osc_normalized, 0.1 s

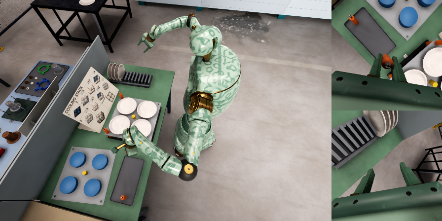R 554 -376 243, 65 0 -76, 70 -39 60, 63. L 430 485 244, 29 19 -94, 55 -84 0, 23. Base. Camera 162 669 1127, 10 -48 -87, -99 -16 -2

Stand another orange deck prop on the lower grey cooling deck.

[0.000, 0.000, 0.000, 0.000, 0.000, 0.000, -0.14, -0.027, -0.142, -0.007, -0.003, 0.000, -0.053, 1.00, 0.000, 0.000, 0.000]
